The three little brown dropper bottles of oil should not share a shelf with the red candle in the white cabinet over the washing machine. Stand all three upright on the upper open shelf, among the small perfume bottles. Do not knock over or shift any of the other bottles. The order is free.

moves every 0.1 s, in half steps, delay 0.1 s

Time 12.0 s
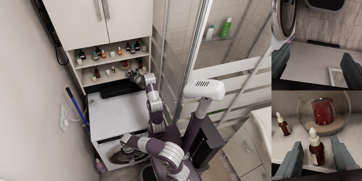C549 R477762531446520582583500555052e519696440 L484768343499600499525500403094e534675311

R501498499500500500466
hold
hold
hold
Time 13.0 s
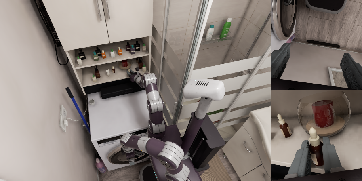C549 R477759531445520581583500556024e519695439 L483768343499600499525500403094e534675311

R506440477500492500500
R508424472499492501500
R510410465500492500500
R511402460500490500500
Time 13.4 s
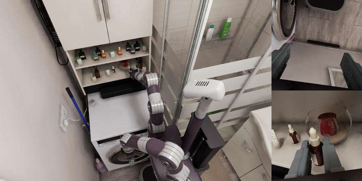C549 R479747526442520579581500559024e522687430 L483768343499600499525499403094e534675311

R510400465500490500500
R510404473500492500500
R506410483500494500500
R503418494500494500500
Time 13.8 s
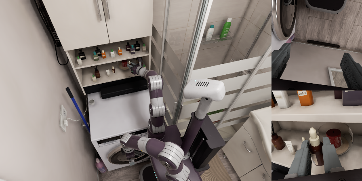C549 R480729520437520575577500564024e526679417 L484768343499600499525500403094e534675311

R499422507500494500500
R496426516501494501500
R494434520
R496448521501498501500
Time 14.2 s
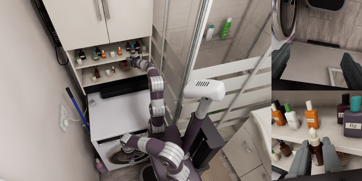C549 R480710521434521572574500568024e527676413 L483768343499600499525500403094e534675311

R496468513
hold
hold
hold
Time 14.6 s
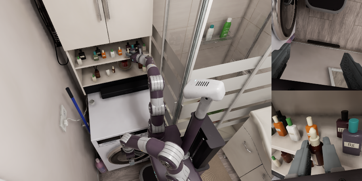C549 R479704524433520572573501568024e527676415 L483768343499600499525500403094e534675311

hold
R489500511
R477500525499498501500
R470502535
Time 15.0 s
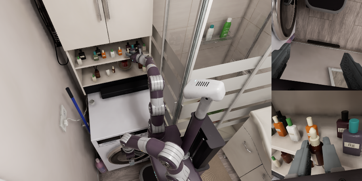C549 R479704525433520571573501568024e527677416 L484768343499600500525500403094e534675311

R469504537500498500500
R475504528
R483504520
R490508513
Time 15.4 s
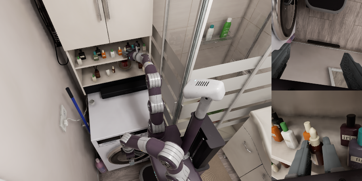C549 R472705533432521570572501570024e524680424 L483768343499600499525500403094e534675311

R493512507501498501500
R496514504
R499514501
hold
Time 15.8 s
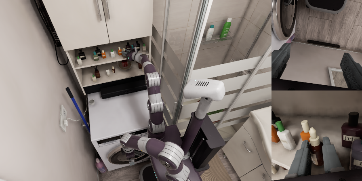C549 R470708535431520570571501570024e523682428 L483768343499600499525500403094e534675311

R500502497499500499514
R500502497499500499500
hold
hold
